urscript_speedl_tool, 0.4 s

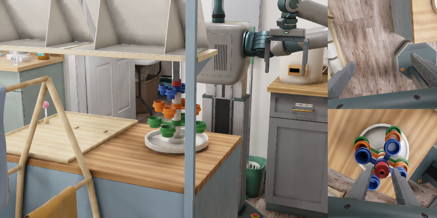R 48 339 1766, 0 100 0, 6 0 100, 45. L 473 315 1762, 0 100 0, -91 0 42, 128. Base. Camera 618, 0 26 97, 100 0 0

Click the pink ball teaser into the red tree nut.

speedl(in_tool([0.151, 0.060, -0.033, 0.00, 0.00, 0.00]), a=5) # right
rq_move(166) # right
speedl(in_tool([0.000, 0.000, 0.000, 0.00, 0.00, 0.00]), a=5) # left
rq_move(0) # left
set_base([0.000, 0.000, 0.000])
